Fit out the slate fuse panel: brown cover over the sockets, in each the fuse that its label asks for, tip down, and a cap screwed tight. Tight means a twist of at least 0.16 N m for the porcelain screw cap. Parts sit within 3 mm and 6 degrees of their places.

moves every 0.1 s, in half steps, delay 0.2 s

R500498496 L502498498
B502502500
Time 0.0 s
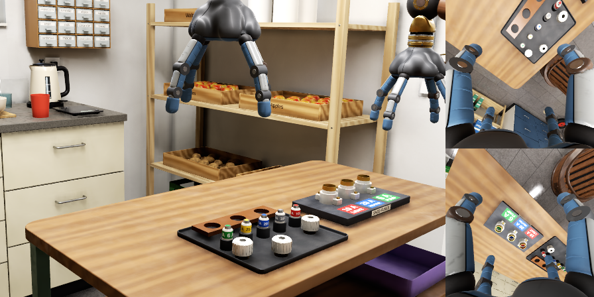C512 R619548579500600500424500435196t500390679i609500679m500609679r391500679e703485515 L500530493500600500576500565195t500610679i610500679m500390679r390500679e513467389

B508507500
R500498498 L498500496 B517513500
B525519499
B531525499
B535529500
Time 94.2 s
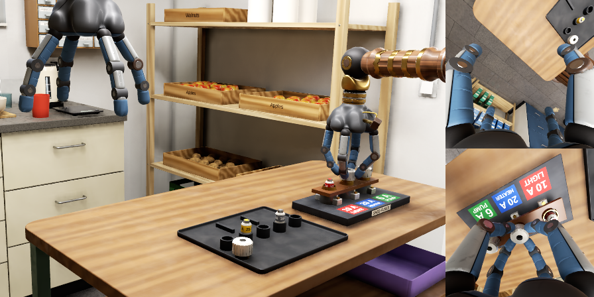C512 R585585592500600500422500563033t500473679i526501678m500526678r474501679e639500502 L442530481500600500576500565195t500610679i610500679m500390679r390500679e465470379

R500498496500598500500
R500498496500598500500
R500496496500598500500
R500496496500598500500e490498506
R500498496500598500500
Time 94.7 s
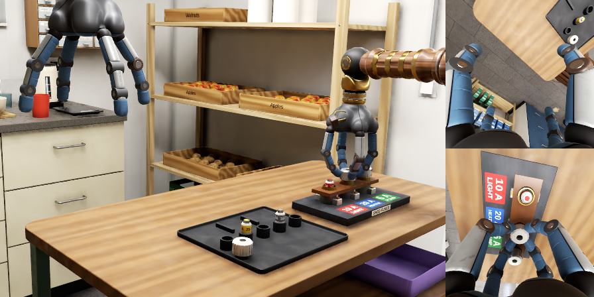C512 R585585592500600500506500600033t500473679i527501678m500526678r474501679e635501500 L442530481500600500576500565195t500610679i610500679m500390679r390500679e465470379

R500498496500598500500
R500496496500598500500
R500496496500598500500
R498498496500598500500
R498496496500598500500
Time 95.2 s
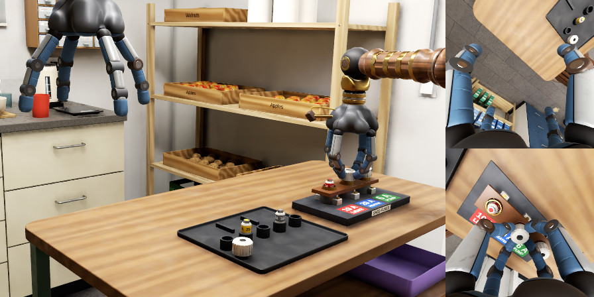C512 R585586592500600500585500553033t500473678i527501678m500526678r474502679e632501498 L442530481500600500576500565195t500610679i610500679m500390679r390500679e465470379

R500496496500596500500
R500498498500596500500
R498496498500598500500i483501491r518500491
R498496498502598500500e492496506
R500496498502582500500
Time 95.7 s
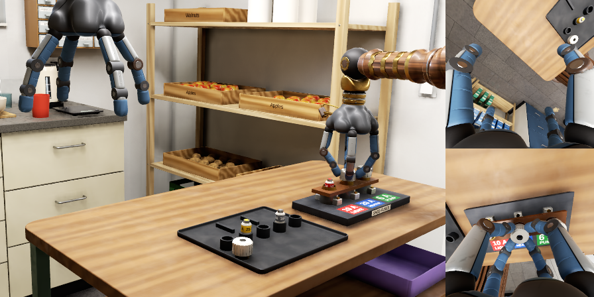C512 R585586592500600500593500462033t500473678i527501679m501526678r474502679e628501497 L442530481500600500576500565195t500610679i610500679m500390679r390500679e465470379

R500496498500544500500
hold
hold
R500496498500496500500t500510495i485500492m499486493r515500492
R500496498500494500500t500504498i493500497m500494497r506500497
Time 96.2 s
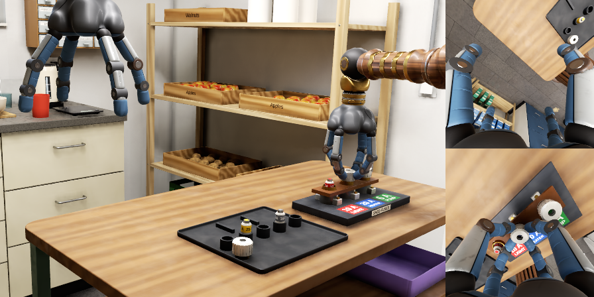C512 R585586592501600500571500430033t500473678i527501678m501526678r474502679e628501497 L442530481500600500576500565195t500610679i610500679m500390679r390500679e465470379

R500496498500494500500t500499500i501500500m500501500r499500500
R500496498500488502500t500499500i501500500
R500496498500454502500t500498500i502500500m500502500r498500500
R500498498500418500500t500498500i502500500m500502500r498500500
R500498500500404500500t500497500i502499500m500503500r497500500
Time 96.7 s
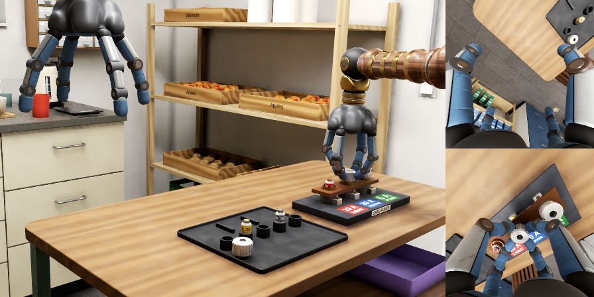C512 R585585592500600500583500444038t500471679i530502679m500528679r473501679e629501497 L442530481500600500576500565195t500610679i610500679m500390679r390500679e465470379

R502498500500404500500
R502498500500404502500
R502498498500404502500r498500500
R502498498500404500500
R504500498500404500500
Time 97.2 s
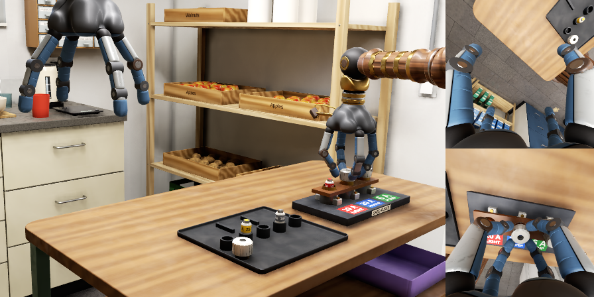C512 R585585592500600500595500533043t500468679i531501679m500531679r470501679e631501498 L442530481500600500576500565195t500610679i610500679m500390679r390500679e465470379

R502498498500404500500r499499500e514494516
R502498498500404500500m500501500
R504498500500404500500
R502500498498402502500
R502500498498404502500i501499500
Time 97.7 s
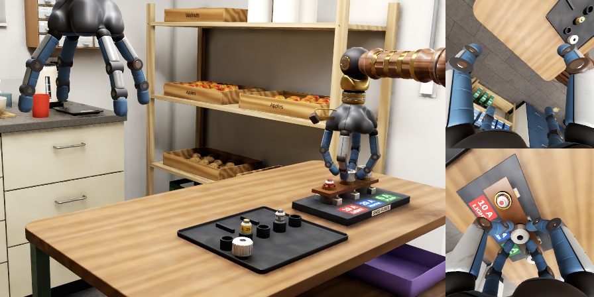C512 R585585592500600501530499595044t500468679i531501679m500532679r468500679e634501500 L442530481500600500576500565195t500610679i610500679m500390679r390500679e465470379

R502498498500404500500
R502498498500404500500
R502498500500404500500
R502498500500404500500e513492520
R500498498500404500500
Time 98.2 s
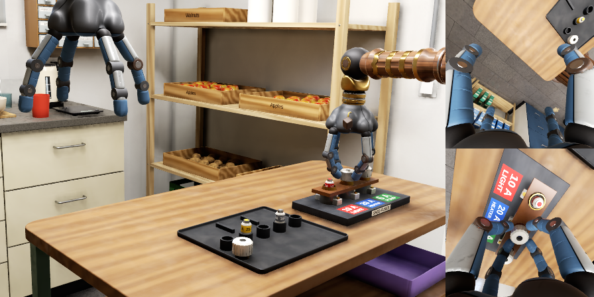C512 R585586592500600500441500581044t500468679i532500679m500532679r468500679e637500502 L442530481500600500576500565195t500610679i610500679m500390679r390500679e465470379

R502498498500404500500
R502498498500404502500
R502498498500404500500
R502498498500404500500
R502498500500402500500e515488524
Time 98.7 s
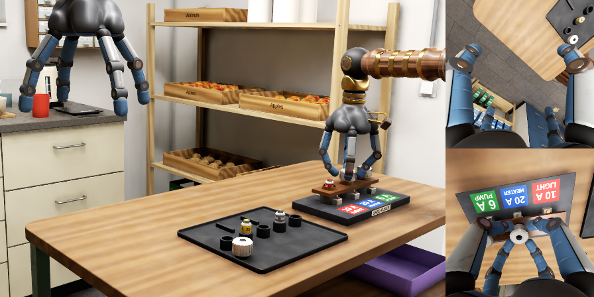C512 R585585592500600500400500500044t500468679i532500679m500532679r468500679e641499504 L442530481500600500576500565195t500610679i610500679m500390679r390500679e465470379

R502498500500402500500
R502498498498400500500
R502498498498398502500
R502498498500400502500
R502498498500400500500
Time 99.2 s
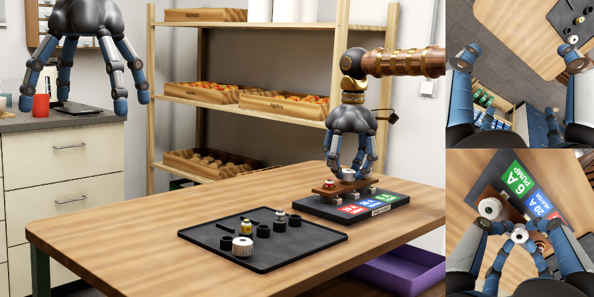C512 R585585592500600499443500418044t500468679i532500679m500532679r468500679e646497508 L442530481500600500576500565195t500610679i610500679m500390679r390500679e465470379

R502498498500404500500e517482526
R502498498500438502500
R502498498500478502500
R502498496
R502498498
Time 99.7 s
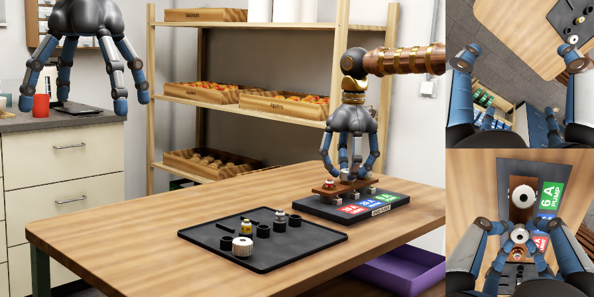C512 R585585592500600500507500400044t500468679i532500679m500532679r468500679e650495512 L442530481500600500576500565195t500610679i610500679m500390679r390500679e465470379

hold
hold
R502498498500502500500t500505500i494500500m500495500r505500500
R502498498500504500500
R502498498500506500500t500505500r505500500
R502498496500512500500t500500499i499500500m500495500r505500500
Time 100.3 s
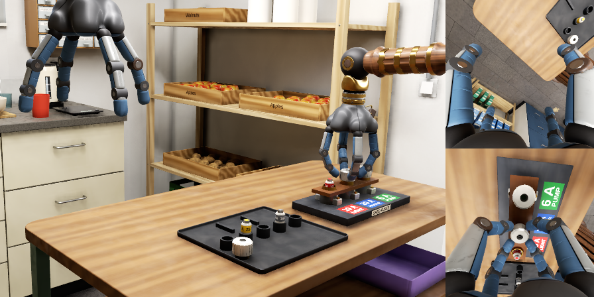C512 R585585592500600500506500400043t500469679i532500679m500532679r469500679e650495512 L442530481500600500576500565195t500610679i610500679m500390679r390500679e465470379

R500500496500546500500t500503498i495500497m500496498r504500498
R500500498500582500500t500508496i488501494m500490495r510499494
R502498498500598498500t500513495i483501492m499486493r515499492
R502498498500600498500t500513494i481501491m499484492r517498491
R500498498502600500500
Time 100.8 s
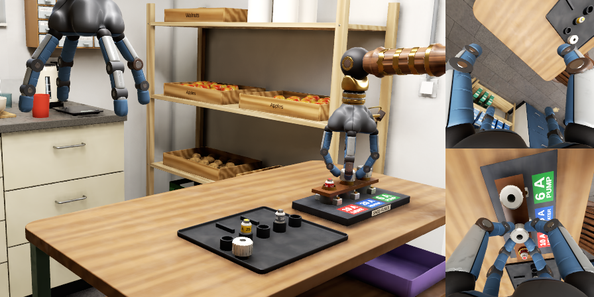C512 R585586592500600499461499408035t500472678i527499679m501526678r473501678e646497509 L442530481500600500576500565195t500610679i610500679m500390679r390500679e465470379

R500498496502600500500
R500498496500600500500
R500498498500600500500
R500498496500600500500e486500502
R500496496500600500500
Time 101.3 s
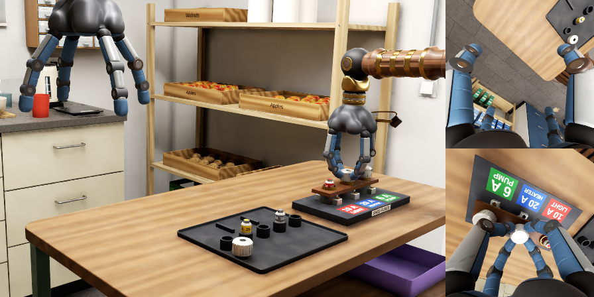C512 R585586592500600500402500480033t500473678i526500678m500526678r473501678e641499504 L442529481500600500576500565195t500610679i610500679m500390679r390500679e465470379

R502496496500598500500
R500498496500596500500
R500498496500596500500
R500496496500596500500
R500496496500596500500
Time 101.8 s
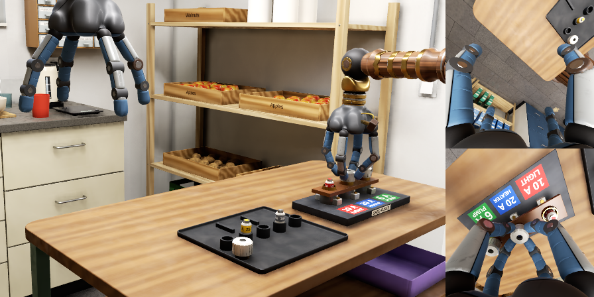C512 R585586592500600500421500561033t500473678i526500678m500526678r473501678e639500502 L442530481500600500576500565195t500610679i610500679m500390679r390500679e465470379

R500498496500596500500
R500496496500594500500
R500496496500594500500
R500496496500596500500
R500496496500596500500m500484492r517497492e490496508
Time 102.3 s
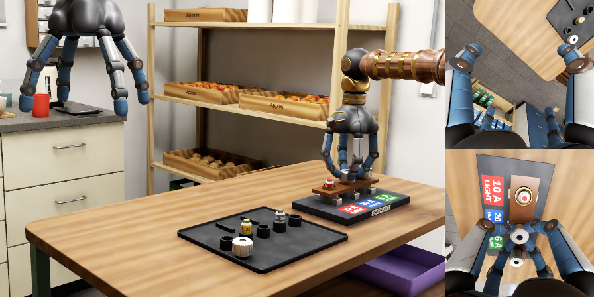C512 R585586592500600500511500599033t500473678i526500679m500526678r473501678e634501499 L442530481500600500576500565195t500610679i610500679m500390679r390500679e465470379

R500496496500596500500
R500496496500594500500
R500496496500594500500
R500496498500584500500
R500496498500558500500
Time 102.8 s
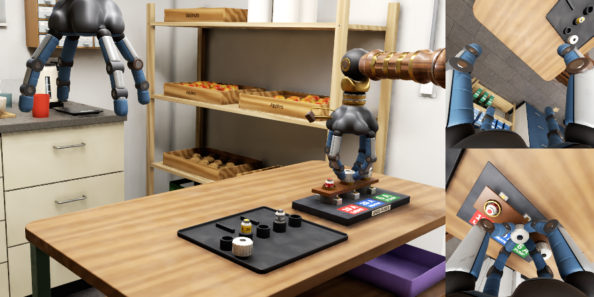C512 R585586592500600500586500551033t500473678i527500679m501526678r474501678e631501498 L442530481500600500576500565195t500610679i610500679m500390679r390500679e465470379

R498496498500534500500m498484492r516495492
R498496498500526500500
R500496498500526500500
R500496498500526500500
R498496498500526500500
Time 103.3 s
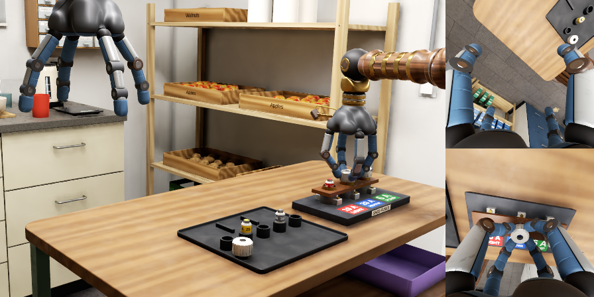C512 R585586592500600500600500508033t500473678i527498679m502526678r474502678e630501498 L442530481500600500576500565195t500610679i610500679m500390679r390500679e465470379

R500496498500526500500i482503491m495484492r515493492
R500496498500526500500
R500496498500526500500
R500496498500524500500i482505491m494484492r514491493
R500496500500518500500
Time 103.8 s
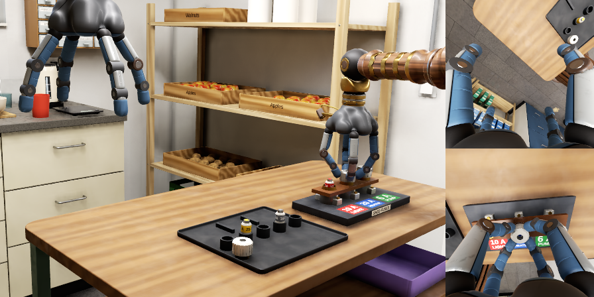C512 R585586592501600500599499484033t500473678i527497679m503526678r475502678e629501497 L442530481500600500576500565195t500610679i610500679m500390679r390500679e465470379

R500498500500512502500i482508491m490484492r514490493
R500496500500512502500
R500496498500512500500i482510491m489484492r514489493
R502498498500496500500
Rt501511495i482511491m487484492r514488493
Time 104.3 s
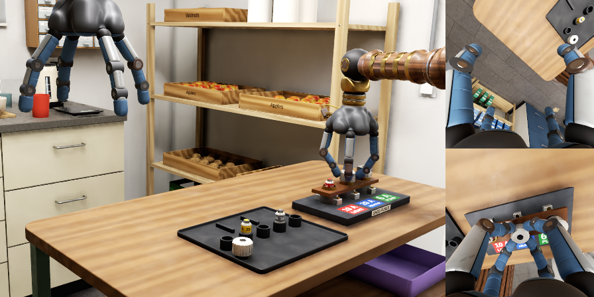C512 R585586592500600500596500471033t500474678i527496679m505526678r475503678e629501497 L442530481500600500576500565195t500610679i610500679m500390679r390500679e465470379

hold
Rt501511494i482511490
hold
Rt500506497i490504496m496492496r507496496
Rt500500501i500500501m500499500r501500500
R500498498500502500500t500499500i501500500m500501500r499500500
Rt500498500i502501500m499501500r498499500
R502486498500500500500t500498499i502501499m499502499r498499499
R502458498t500497500i502501500m499502500r497499500
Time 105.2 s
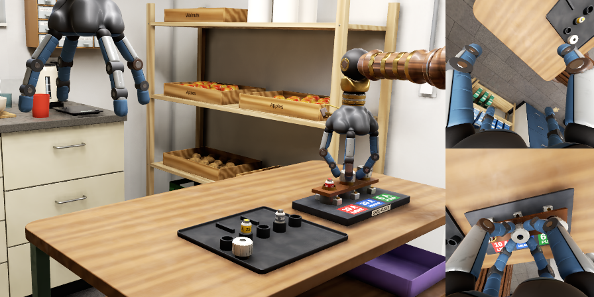C512 R585586592500600500597500475036t500472679i529496679m506528679r473503678e629501497 L442530481500600500576500565195t500610679i610500679m500390679r390500679e465470379

R496448492500488500500t500492500i508502499m497509499r491499500
R487462480500472500500t500488501i512502500m497513501r487498501
R473478461500456500500i510502500m497511501
R460484443500444500500t500494500i506502500m498507501r492499501
R448488429500438500500
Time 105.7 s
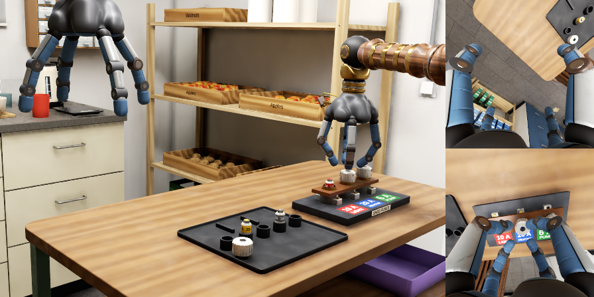C512 R583577589500600501599500490056t500462679i538498679m502538678r464501678e630503493 L442530481500600500576500565195t500610679i610500679m500390679r390500679e465470379

R440492418498436500500m499501500
R436494414498436500500
R436496414498436500500
R436498414498436500500
R436498416500436500500
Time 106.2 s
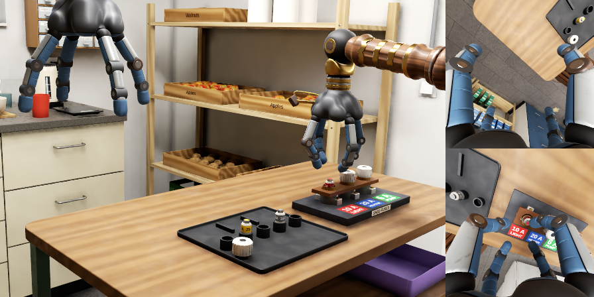C512 R567575568500600501587500549064t500458679i542500679m500542679r458500679e629506482 L442530481500600500576500565195t500610679i610500679m500390679r390500679e465470379

R436500414500436502500
R438500414498438502500
R438498416498438500500
R436500414498436500500
R436500414498436502500
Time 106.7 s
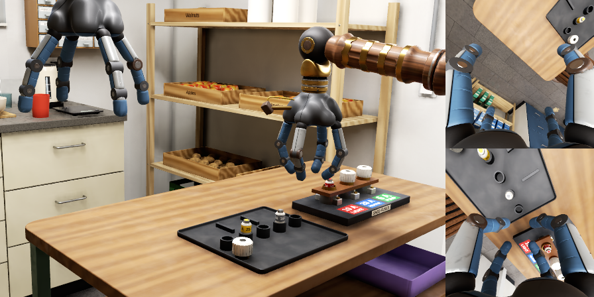C512 R548574544500600501543499590064t500458679i542500679m500542679r458500679e628508476 L442530480500600500576500565195t500610679i610500679m500390679r390500679e465470379

R438500414498438502500
R438502416500438500500e482494510
R438506416500436500500e478492515
R442510420498436502500
R444514424498438502500
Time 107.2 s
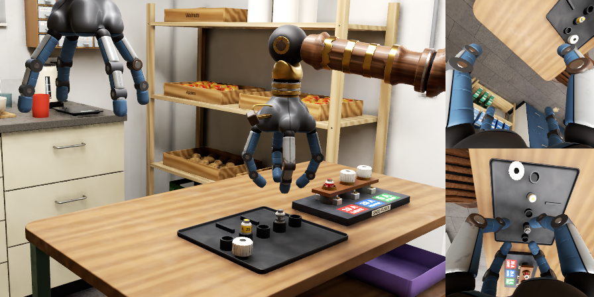C512 R530575520501600501482499598064t500458679i542500679m500542679r458500679e623507475 L442530480500600500576500565195t500610679i610500679m500390679r390500679e465470379

R452518435498440502500
R460522445498442502500
R471528457498446502500
R479532467498450502500
R489534480500456502500
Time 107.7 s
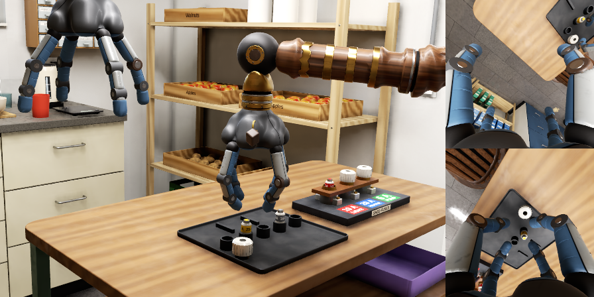C512 R515581501501600500430500571064t500458679i542500679m500542679r458500679e616505478 L442530480500600500576500565195t500610679i610500679m500390679r390500679e465470379

R496532492500462502500
R502528498498468502500
R504524498498472502500
R504516500500480500500
hold
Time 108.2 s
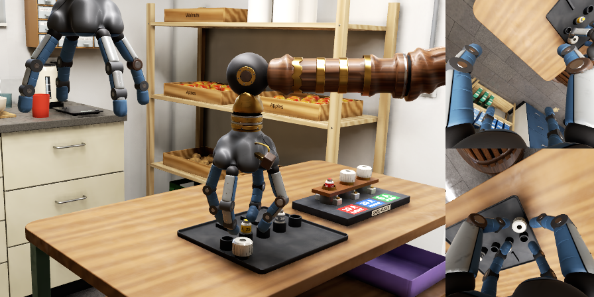C512 R512590498500600500408500539064t500458679i542500679m500542679r458500679e614504479 L442530481500600500576500565195t500610679i610500679m500390679r390500679e465470379

hold
R502498498
hold
R504506500t500505500i496500500m500495500r505500500
R504520502
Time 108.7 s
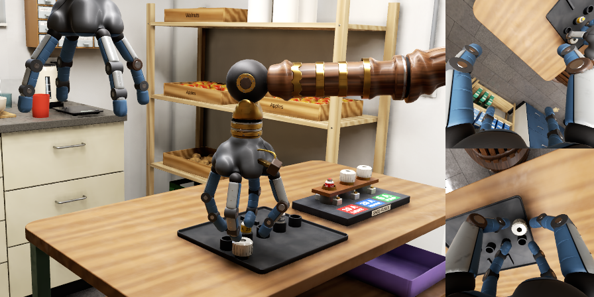C512 R512592498500600500406501534064t500458679i542500679m500542679r458500679e614504480 L442530480500600500576500565195t500610679i610500679m500390679r390500679e465470379

R504528502i496500500m500495500r505500500
R504526500t500505500i496500500m500495500r505500500
R504520500i496500500m500495500r505500500
R502516500t500505500i496500500m500495500r505500500
R504510500t500505500i495500500m500495500r505500500
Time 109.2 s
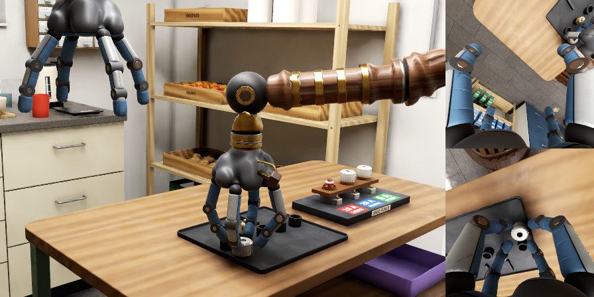C512 R512598498501600500406501534050t500466679i536500679m500535679r465500679e613503480 L442530481500600500576500565195t500610679i610500679m500390679r390500679e465470379

R504504498t500505500i495500500m500495500r505500500
Rt500505500i495500500m500494500r505500500
Rt500505500i495500500m500494500r505500500
R502498500t500502500i495500500m500499500r506500500
Rt500499500i495500500r501500500
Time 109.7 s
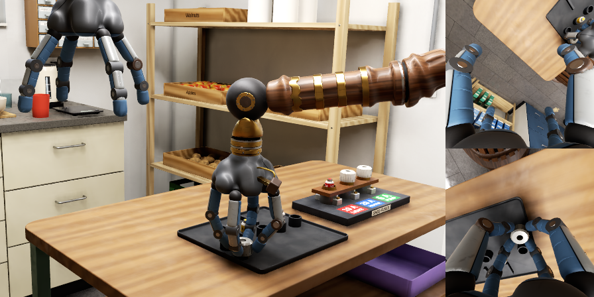C512 R512600498500600500406500534037t500472679i530500679m501529680r472500679e612503480 L442530480500600500576500565195t500610679i610500679m500390679r390500679e465470379

Rt500504498i496500498m499493497r505500497
Rt500509496i490500495m499486494r511499494
Rt500513494i484500492m499480491r519499491
Rt500513493i483501491m499480490r519500490
Rt500513494r518500491
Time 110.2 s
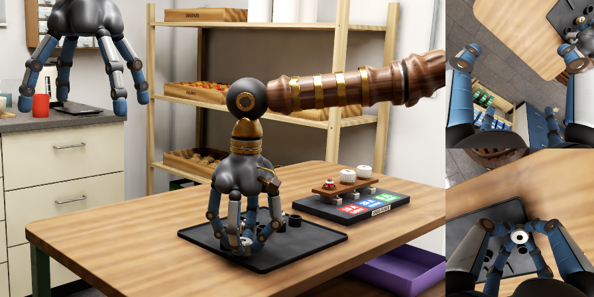C512 R512600498500600500406500534034t500473679i527499679m501527679r473500679e612503480 L442530481500600500576500565195t500610679i610500679m500390679r390500679e465470379

R504498500
hold
R504498502r518499491
hold
hold
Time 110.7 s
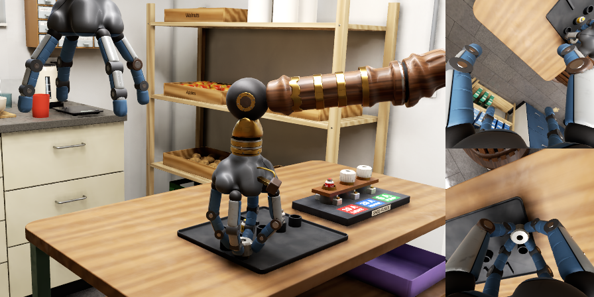C512 R513600498500600500406500534034t500474679i527499678m501527679r474501679e612503480 L442530480500600500576500565195t500610679i610500679m500390679r390500679e465470379

R504470498
R504440500500496502500
R506418502500478500500e512500512
R510410508500458500500
R519420525500446500500
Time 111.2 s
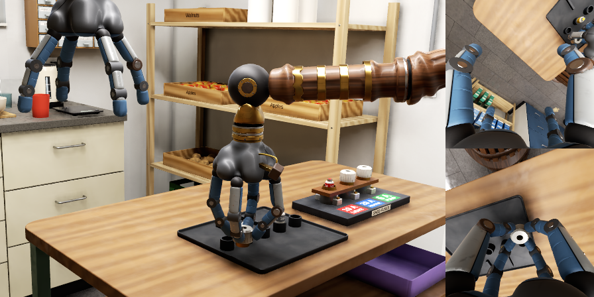C512 R513591498499600500405500530034t500474679i527499678m501527679r474500679e615504479 L442530481500600500576500565195t500610679i610500679m500390679r390500679e465470379

R533438541500442498500
R546452559500442498500
R556462576500444498500
R562474584500444498500
R564484584500444498500
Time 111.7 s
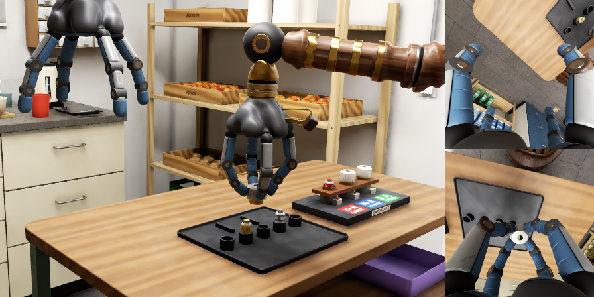C512 R522572511500600500403500474034t500474679i527499678m501527679r474500679e623505482 L442530481500600500576500565195t500610679i610500679m500390679r390500679e465470379

R566490584500444500500
R566492586500444500500
R566496586500444498500
R566498588502444498500e525492537
R566500588502442500500
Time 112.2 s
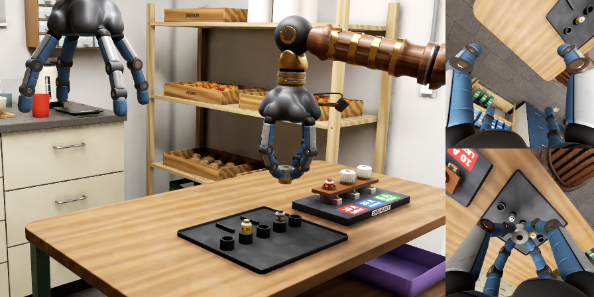C512 R539570535500600499431499428034t500474679i527499678m501527679r474500679e631506485 L442530480500600500576500565195t500610679i610500679m500390679r390500679e465470379

R566500586500442500500
R566500584500444500500
R566500586502444500500
R562502580502444500500
R556504574500444500500
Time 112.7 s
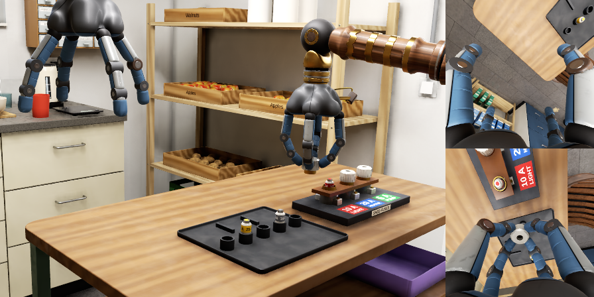C512 R557570559500600500480500402034t500474679i527499678m501527679r474500679e639503494 L442530481500600500576500565195t500610679i610500679m500390679r390500679e465470379

R548506563500448500500
R541508553502452500500m498482491r517498491
R531510539502458500500
R523512527500464500500
R516514514500470500500
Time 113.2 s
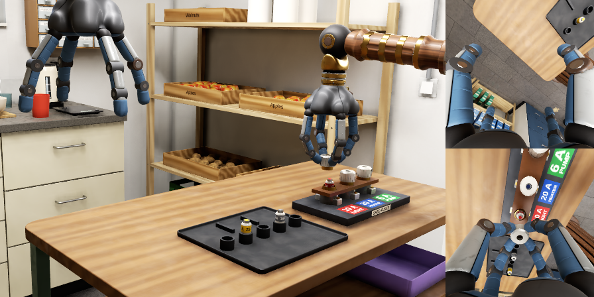C512 R569573576500600500528500404034t500474679i527500678m500527679r474500679e645499504 L442530481500600500576500565195t500610679i610500679m500390679r390500679e465470379

R508514506502476500500
R502516500502478500500e506492516
R502514498500478502500
R504508498500486500500
hold
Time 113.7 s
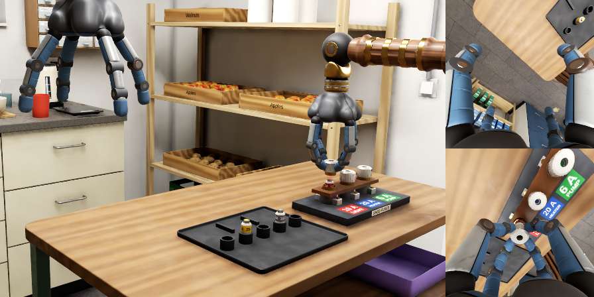C512 R571578579500600500551500414034t500474679i527500678m500527679r474500679e647498507 L442530481500600500576500565195t500610679i610500679m500390679r390500679e465470379

hold
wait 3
R500498498
hold
hold
hold
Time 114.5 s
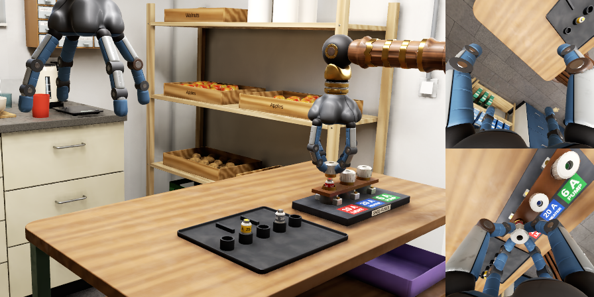C512 R571578579501600500552500415034t500474679i527500678m500527679r474500679e647497507 L442530481500600500576500565195t500610679i610500679m500390679r390500679e465470379

R502506496
R502516496
R502520496
R502516498
R502512498
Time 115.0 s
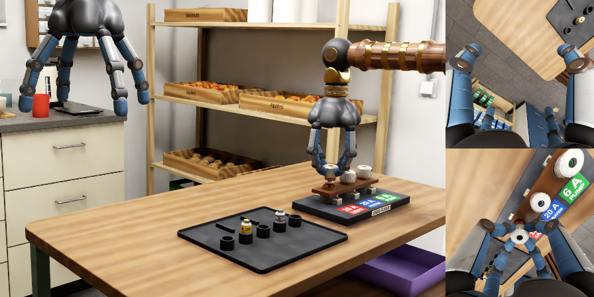C512 R571581578501600500552500415034t500474679i527500678m500527679r474500679e647498507 L442530481500600500576500565195t500610679i610500679m500390679r390500679e465470379

R502508498
R502506498
R502506498
hold
hold
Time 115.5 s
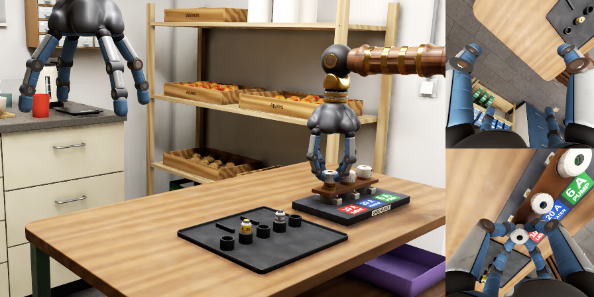C512 R571584578501600500552500415034t500474679i527500678m500527679r474500679e646498507 L442530481500600500576500565195t500610679i610500679m500390679r390500679e465470379

R502500498500544502500
R502500498500586500500
R502500498500600500500
R502500498500602500500
R502500496500602500500
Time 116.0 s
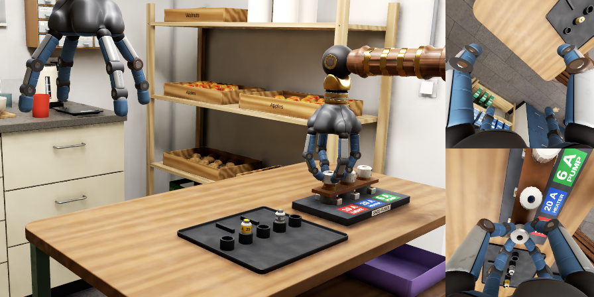C512 R571584578500600500503500400034t500474679i527500678m500527679r474500679e643500503 L442530481500600500576500565195t500610679i610500679m500390679r390500679e465470379

R502500496500600498500
R502500496500600498500
R502500496500600500500
R502500496500598500500
R502500496500598500500
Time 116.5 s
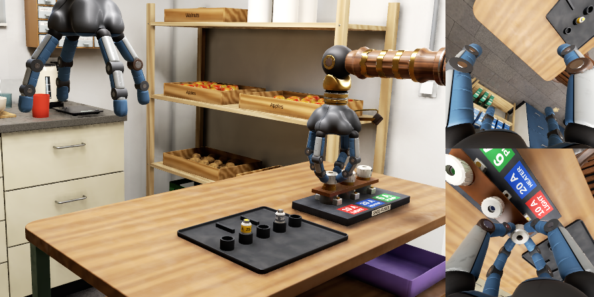C512 R571584578500600500419500442034t500474679i527500678m500527679r473500679e638502498 L442530481500600500576500565195t500610679i610500679m500390679r390500679e465470379

R502500496500596500500
R500500496500596500500m500482491
R500500496500596500500e490496506
R500500496498596500500
R500500496498596500500
